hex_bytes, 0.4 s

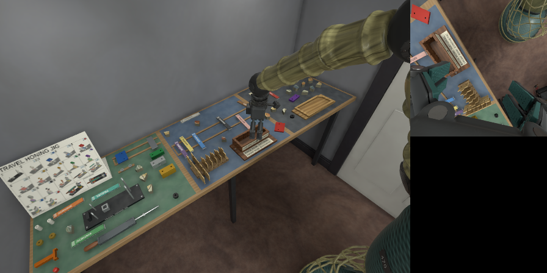R 159 659 680, 0 100 0, -25 0 -97, 112. Base. Camera 954, -8 71 70, 99 11 0

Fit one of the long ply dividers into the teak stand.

80E7F07FD8008008000027767FD886
